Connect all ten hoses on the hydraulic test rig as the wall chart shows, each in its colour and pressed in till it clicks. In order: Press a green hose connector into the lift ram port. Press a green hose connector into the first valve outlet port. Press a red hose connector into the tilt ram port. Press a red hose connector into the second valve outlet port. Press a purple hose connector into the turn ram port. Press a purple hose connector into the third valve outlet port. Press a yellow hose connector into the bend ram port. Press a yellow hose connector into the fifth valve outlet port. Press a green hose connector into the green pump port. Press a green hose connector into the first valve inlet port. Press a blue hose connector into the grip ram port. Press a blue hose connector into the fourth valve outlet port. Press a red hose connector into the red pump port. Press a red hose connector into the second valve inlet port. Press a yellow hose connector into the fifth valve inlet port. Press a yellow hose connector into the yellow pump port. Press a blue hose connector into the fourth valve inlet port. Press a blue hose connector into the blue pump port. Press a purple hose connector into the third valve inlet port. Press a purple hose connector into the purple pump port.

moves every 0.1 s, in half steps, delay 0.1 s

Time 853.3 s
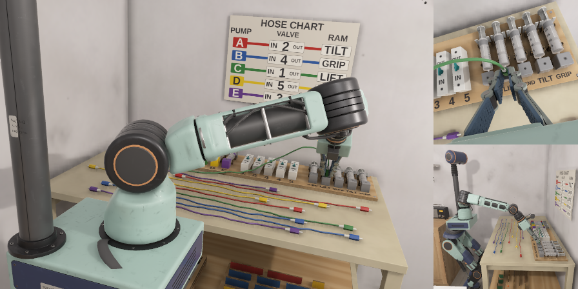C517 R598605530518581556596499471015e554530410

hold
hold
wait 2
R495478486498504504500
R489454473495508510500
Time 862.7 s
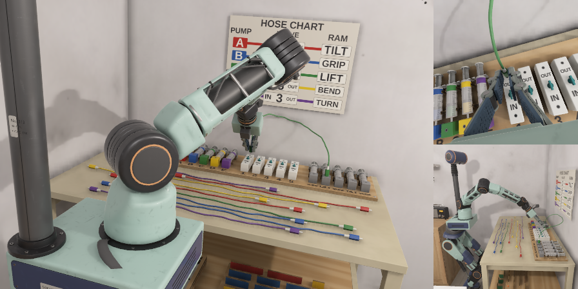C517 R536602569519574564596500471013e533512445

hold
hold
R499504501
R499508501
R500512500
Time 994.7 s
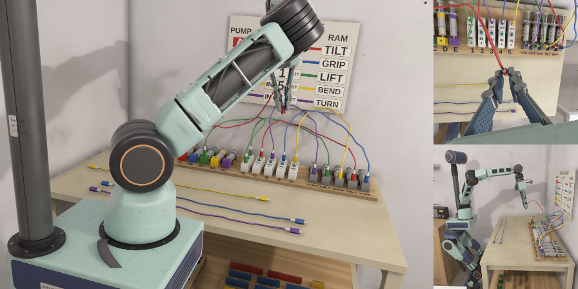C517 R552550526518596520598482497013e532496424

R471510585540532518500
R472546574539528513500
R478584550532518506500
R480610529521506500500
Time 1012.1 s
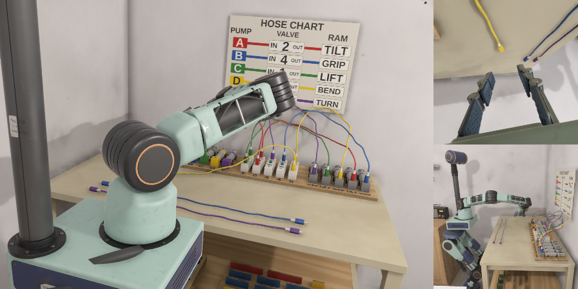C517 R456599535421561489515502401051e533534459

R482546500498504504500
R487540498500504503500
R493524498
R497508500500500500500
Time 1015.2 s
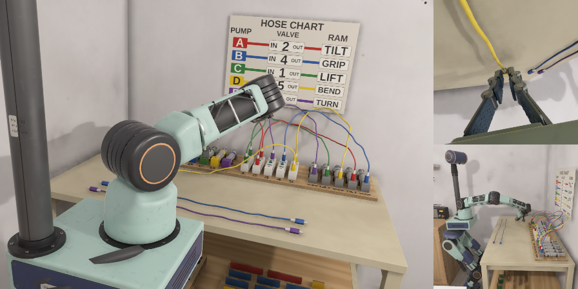C517 R452610535424563486521504402013e528538465

R534400517527474467500
R537400520530470465500
R537402523530470465500
R538402525529470463500
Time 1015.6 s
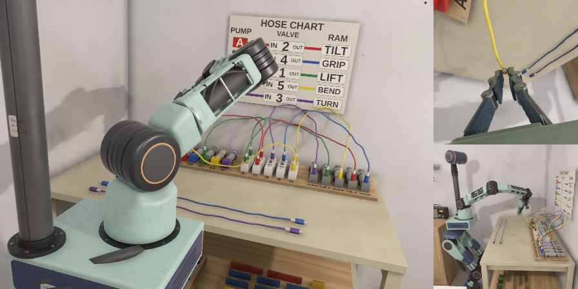C517 R459588539444582489543517411013e521518463

R541402525530470462500
R540406523532470463500
R540412523532470463500
R541418525532468463500
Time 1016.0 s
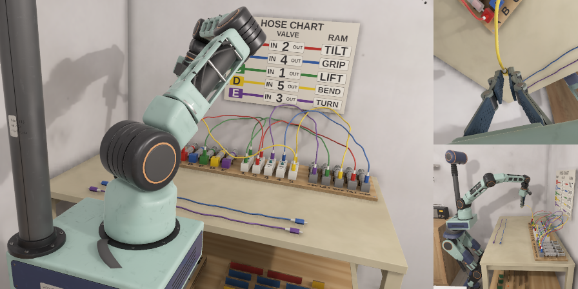C517 R468567545471596501567521429013e511503459

R543430523532470463500
R550436525532472463500
R569442529530472465500
R589454536530472465500e498470462
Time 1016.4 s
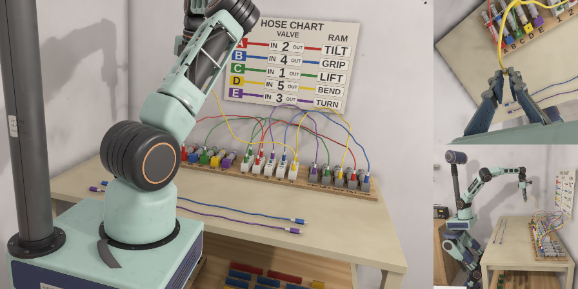C517 R479552550495598521586515451013e506492452

R590496534530474465500
R584540527530476468500
R563582516525484477500
R544610507519494488500
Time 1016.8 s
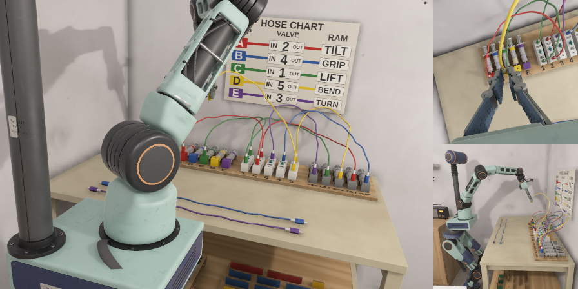C517 R497554557513590542595501470013e508487443

R524622500516500497500
R516624497514502498500
R512610495511502498500e513516515
R506594495509500498500e527530518
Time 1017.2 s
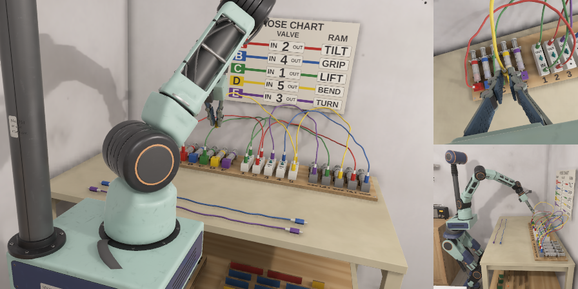C517 R503580558516584553596500471013e512488441

R503578494e539542519
R500568497e540546518
R499554499e529538517
R500544500e522532515
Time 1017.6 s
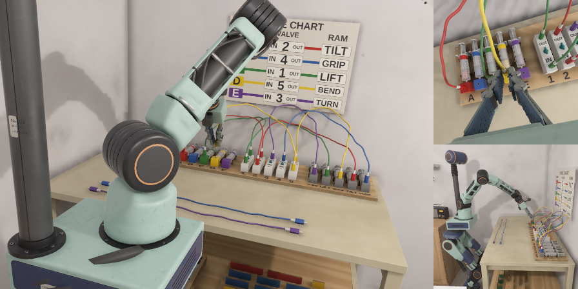C517 R504596557517582555596500471013e519496445

R499528499e514520509
hold
hold
hold
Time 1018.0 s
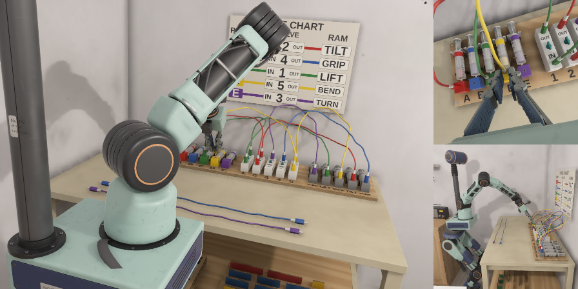C517 R503600557517582555596500471013e522500447

hold
R500506500503500500500e507506499
R500512500504500499500e513514499
R500512500504500499500e514516501
R500510500e514516501
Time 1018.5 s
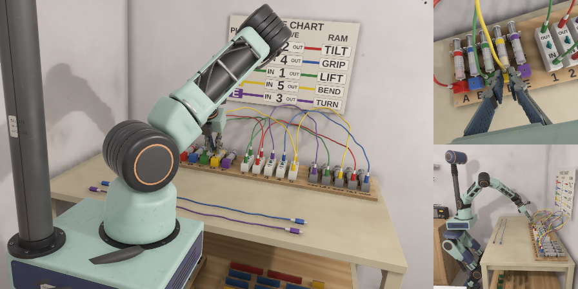C517 R504601557517581556596500471013e523502447

R501512499
R501514499
R499516499
R500520497
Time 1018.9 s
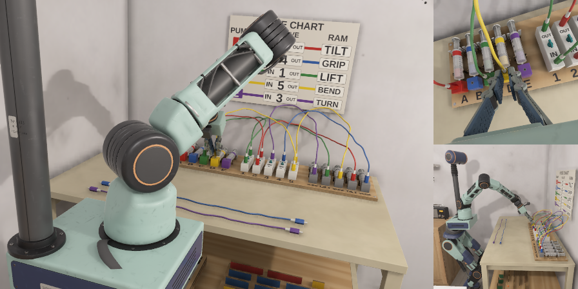C517 R503603557517580557596500471013e525504447

R500524497
R500526497
R500524500
hold
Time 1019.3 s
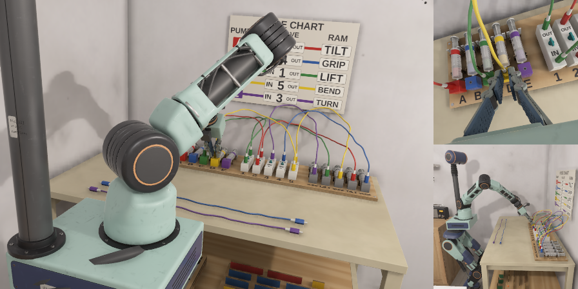C517 R503605557517579558596500471013e525505448

hold
R499508499499500501500
R499498499500500500500
hold
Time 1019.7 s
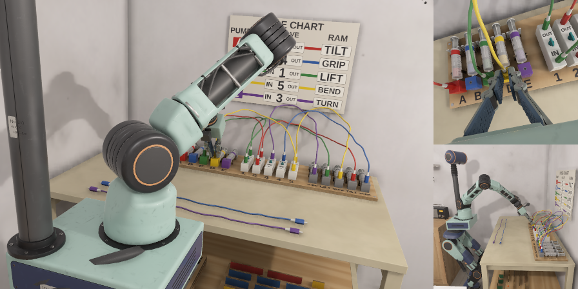C517 R503605557517579559596500471013e526505448

R500496500
hold
hold
R499498499500500500515
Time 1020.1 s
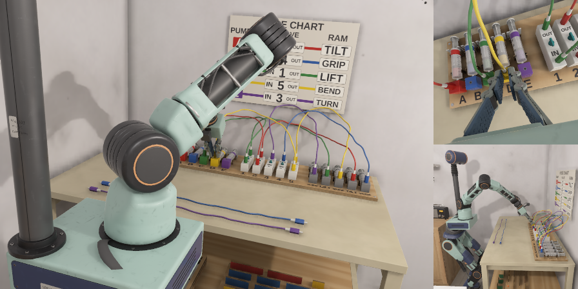C517 R503605557517579558596500471013e525505448

hold
hold
hold
R501502501
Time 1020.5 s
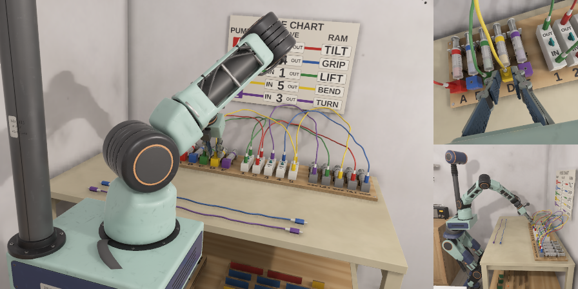C517 R503605557517579558596500471028e525505448

hold
hold
hold
R496480487494496497500
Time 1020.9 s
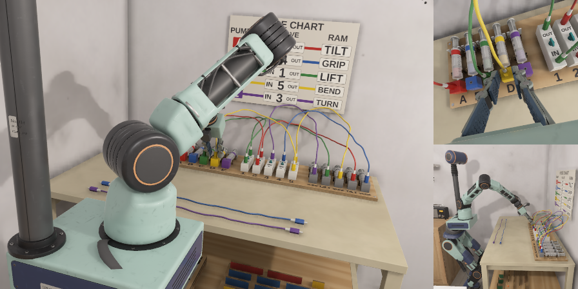C517 R503605557517579558596500471028e525505448

R493458471488490492500
R497444449479482489500
R504446432471478486504
R514460423464474484500
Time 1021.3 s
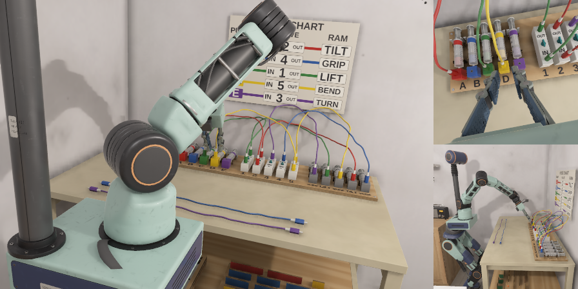C517 R503596549518584551598491481028e523498443

R524476419459470481507
R537486416457468479500
R544492415459470481503
R548496416457470479500
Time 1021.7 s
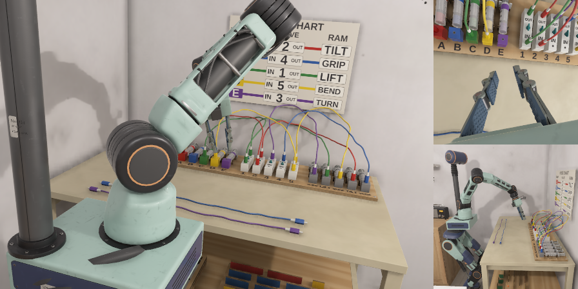C517 R509590531523593530596474508037e523493435

R552498418457468479503
R555498421459470478500
R558500418459470478503
R556500422459470478500
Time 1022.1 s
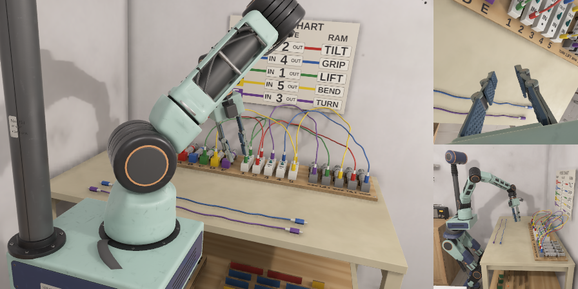C517 R521590514534594508586466538043e524492431

R558500421459470478504
R558500421457470479500
R559502422459470478500
R558508424459470478500
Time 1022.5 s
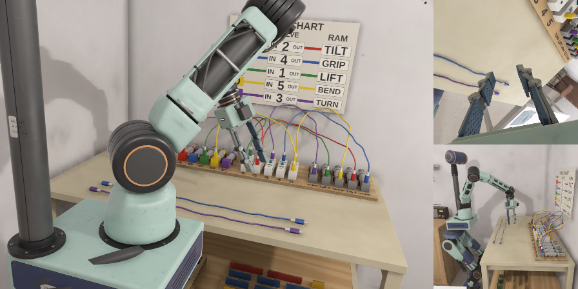C517 R534590497549587490568470566048e523490428

R555514426459470478500
R552526429459470478500
R549538435460472479503
R543540446463474480500
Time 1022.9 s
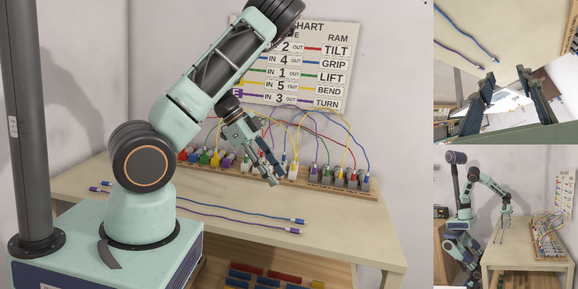C517 R546594481566572479546483587048e524490429

R533538459468476483500
R524540470479484489500
R522544477489490494500e529538517
R518544487492494497500e538548512
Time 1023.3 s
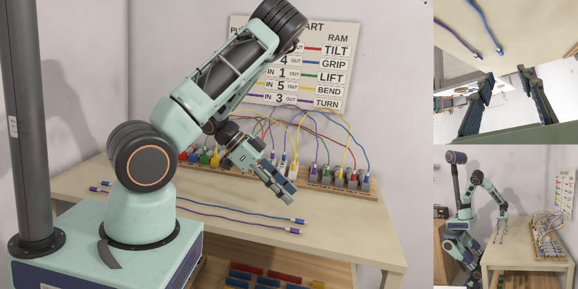C517 R553603473576560476531497595051e527496434

R513538494494496497500e529544511
R507522499
R501506499
hold
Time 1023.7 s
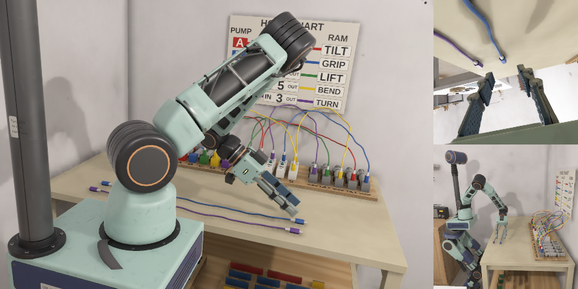C517 R556609471578558476529500596051e533504437

hold
R504508499500500500491
R509518498500500500477
R511524498499498501500
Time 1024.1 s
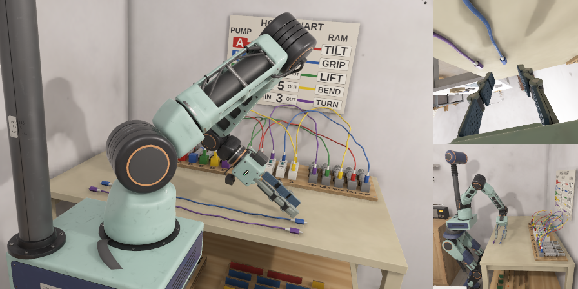C517 R556611471578558476529500596049e533505437

R511526498499498499480e521530503
R509522495e521528500
R506518497500498500500
R504514499
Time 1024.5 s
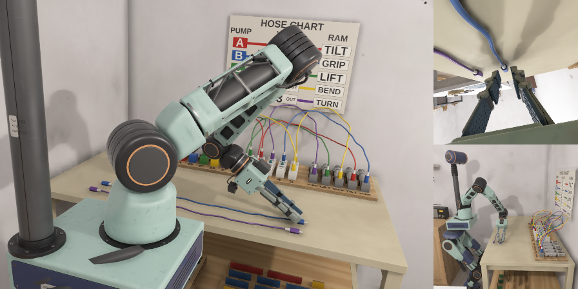C517 R558616470579557477528500596025e537510437

R501516499
hold
hold
R500506500500500503476
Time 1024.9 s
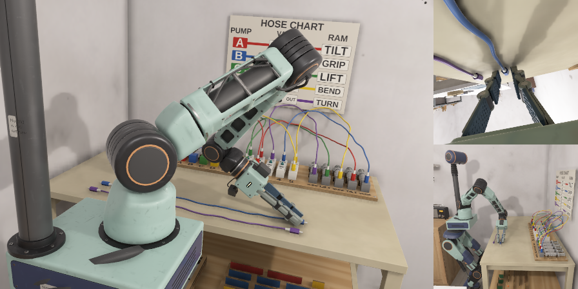C517 R559617470579557477528500596024e538512438

hold
hold
hold
hold
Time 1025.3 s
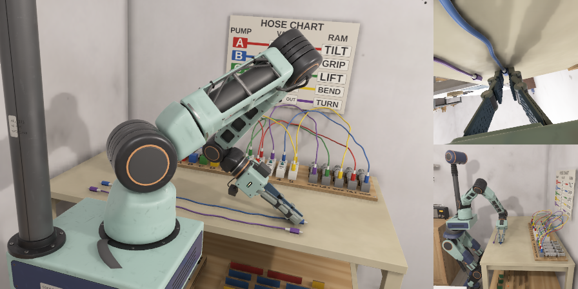C517 R559618471579557478528500596013e538512438

hold
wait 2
R493482498507506505500
R487456504515514511500
R489434518523520514500
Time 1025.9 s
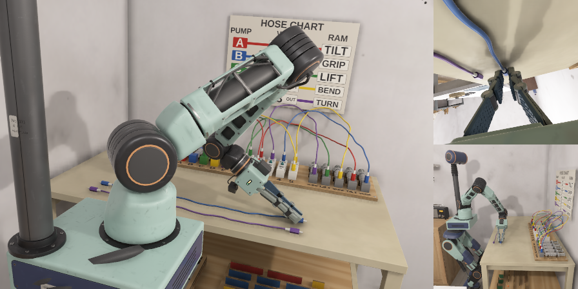C517 R558615471577560477531497595013e537511436

R493430531530524516500
R495436539536528519500
R496446544539530519500
R500454548539532519500
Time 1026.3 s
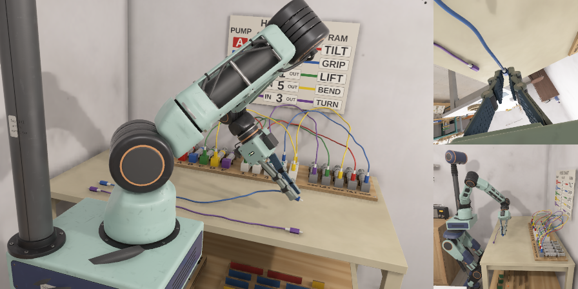C517 R556600477564574480549481585013e534499424

R501458552539532522500
R503466557539530522500
R502472562540530521500
R502482568539530519500
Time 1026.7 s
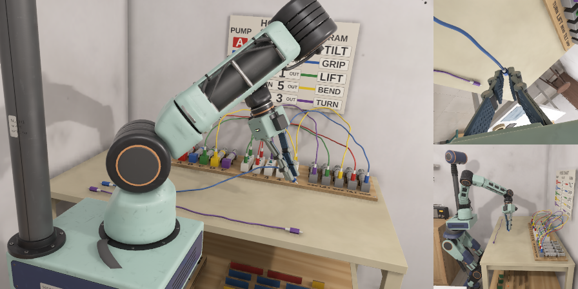C517 R556592489546588490572469562013e535497415

R503490570539530519500
R505498574540530521500
R504500577540530521500
R506502575540530521500
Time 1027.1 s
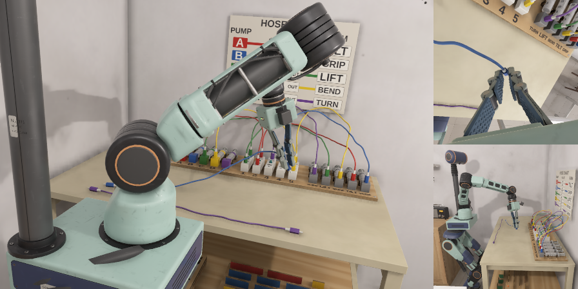C517 R557590505531595508588468534013e539501414

R505502574540530521500
R507502574540530521500
R509500573540530521500
R509502570540530518500
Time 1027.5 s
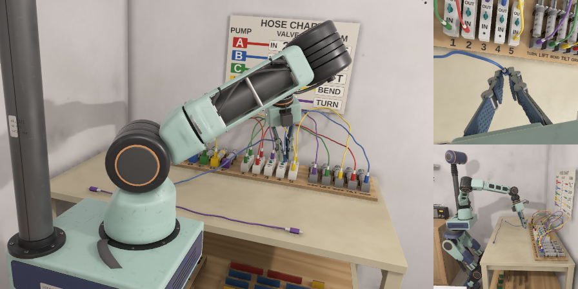C517 R558590521520594529597478505013e543508414

R509504564540530518500
R506508551533524516500
R506514540529520514500
R505526533519514510500e514528501
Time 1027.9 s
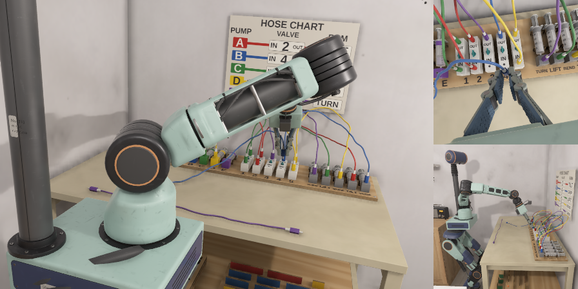C517 R560591534516586549598493480013e546513413

R506538530514510506500
R504540523510508505500
R502536514508506503500
R501522507
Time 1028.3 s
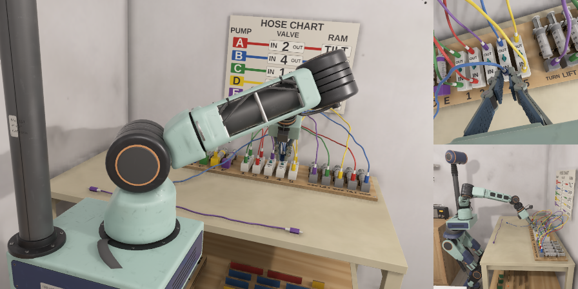C517 R561598540515581556596501472013e549519415

hold
hold
R500500497
hold
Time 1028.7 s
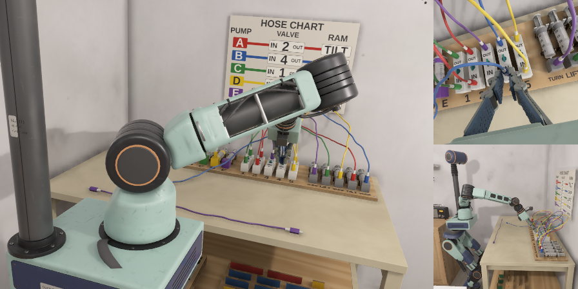C517 R561600541515581557596502472013e550520415

hold
hold
hold
hold
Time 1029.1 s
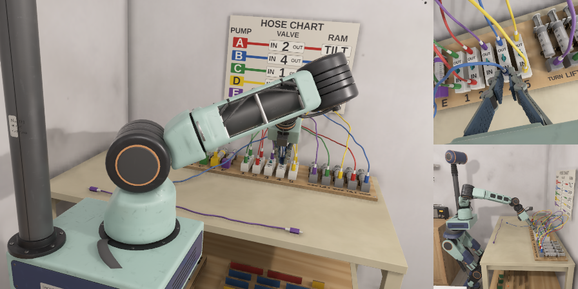C517 R561600540515581557596502472013e550520415

R500506500
R500510500
R500512500
R500510500
R500510500
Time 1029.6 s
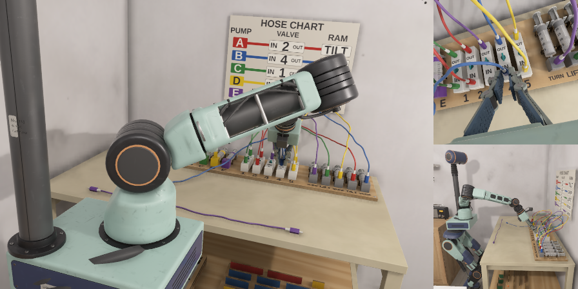C517 R561602540515581557596502472013e550521415

R500512497
R500518497
R500520497
R500524497
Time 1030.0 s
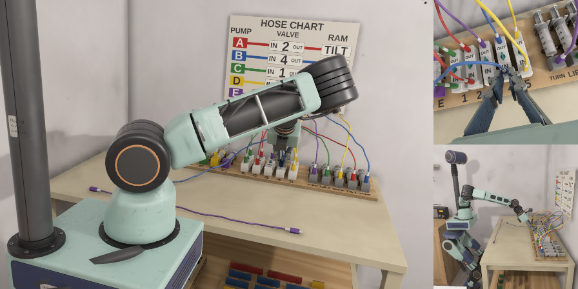C517 R561604540516580558596501472013e550521415

R500528497
hold
hold
hold
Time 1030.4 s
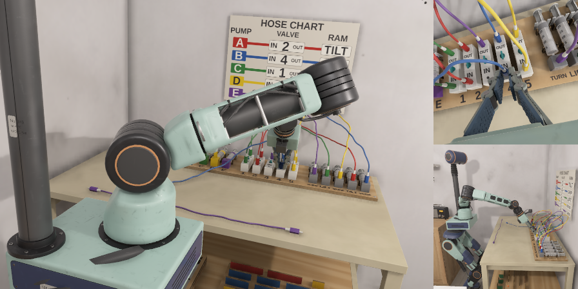C517 R561605540516580559596501472013e550522415

R499508499499500501500
R499498499500500500500
R499496499
hold
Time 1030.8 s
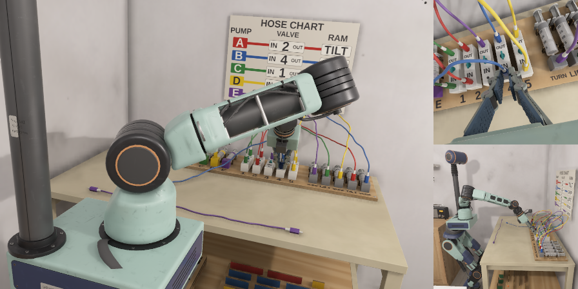C517 R561605540516579559596501472013e550522415

hold
R500498500500500500515
hold
hold
